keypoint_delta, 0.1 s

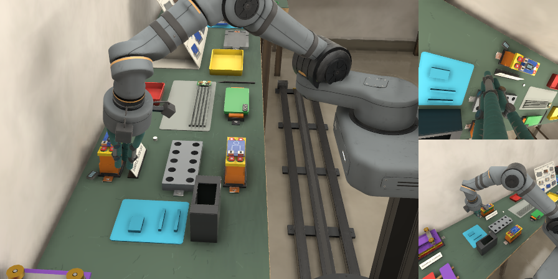R -194 657 936, -17 95 27, -85 -28 45, 15. Base. Camera 762, 0 54 84, 100 0 0

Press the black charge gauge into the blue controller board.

R460508516477493517489494502 B500500500
